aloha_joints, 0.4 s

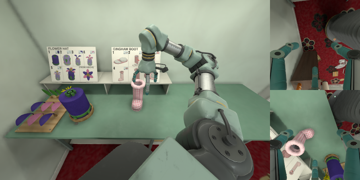R joints 100 70 -72 117 -133 146 91, 375 -374 318, 1 0 -100, 15 99 0, 132, tips 0 -74 146, 64 37 147, -64 37 147. L joints 101 74 -78 126 -124 135 -100, 347 358 291, 0 0 -100, -26 -96 0, 100, tips 0 58 147, 50 -29 147, -50 -29 146. Torso joints 366. Base. Head -40 40. Camera 90 -55 630, 59 -49 -65, -64 -77 0
[1.768, 1.284, -1.363, 2.197, -2.161, 2.350, -1.753, 0.70, 0.000, 0.058, 0.147, 0.050, -0.029, 0.147, -0.050, -0.029, 0.146, 1.741, 1.230, -1.263, 2.049, -2.319, 2.543, 1.583, 0.93, 0.000, -0.074, 0.146, 0.064, 0.037, 0.147, -0.064, 0.037, 0.147, 0.366, 0.000, 0.000, 0.000, -0.696, 0.699]

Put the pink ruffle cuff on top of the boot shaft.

done
